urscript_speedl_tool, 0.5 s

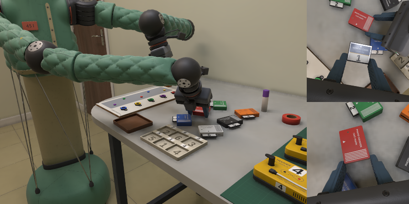R 143 320 764, 27 82 50, 88 0 -48, 49. L 54 208 827, 30 95 -9, -26 -1 -97, 42. Camera 1141, -2 33 94, 100 5 0

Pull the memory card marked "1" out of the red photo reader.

speedl(in_tool([-0.004, 0.000, 0.010, 0.00, 0.00, 0.02]), a=5) # right
rq_move(107) # right
speedl(in_tool([0.020, -0.019, -0.003, 0.00, 0.00, 0.00]), a=5) # left
rq_move(188) # left
